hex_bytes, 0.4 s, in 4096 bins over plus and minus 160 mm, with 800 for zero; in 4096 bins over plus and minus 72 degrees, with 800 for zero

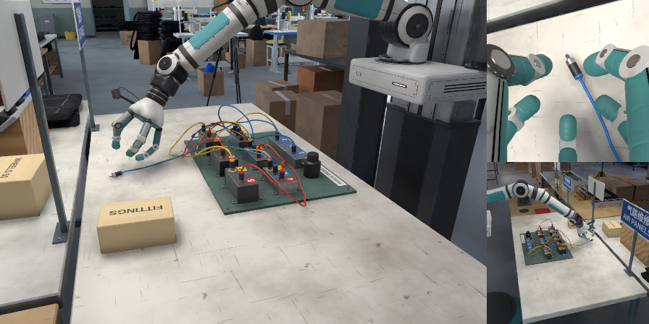R -313 368 960, -46 77 -44, 55 64 53, 54, tips 0 -35 147, 34 -11 146, 21 28 147, -20 28 147, -34 -11 147. Base. Camera 437, 0 39 92, 100 0 0

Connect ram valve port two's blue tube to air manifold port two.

81F8749E57FE7F77F5C688008618017B58218027C87B68018327BD80285F822803800800800
